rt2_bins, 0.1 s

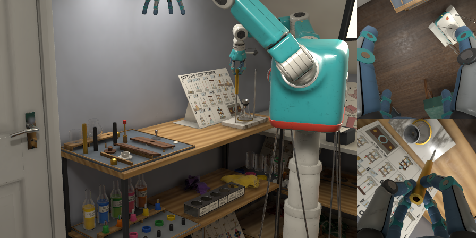R 414 -545 1150, 10 -25 -96, 37 91 -19, 11, tips 0 -9 123, 16 0 122, 0 15 123, -9 0 122. L 502 239 1465, 0 0 -100, 0 -100 0, 126, tips 0 73 123, 73 0 123, 0 -73 123, -73 0 123. Base. Camera -141 1828 1493, 34 -91 -24, -94 -35 0

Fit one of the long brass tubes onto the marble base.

0 128 128 119 115 123 128 255 128 128 128 128 128 128 128 128 128 128 128 128 128 128 128 128 128 128 0 128 128 128 128 128 128 128 128 128 128 128 128 128 128 128
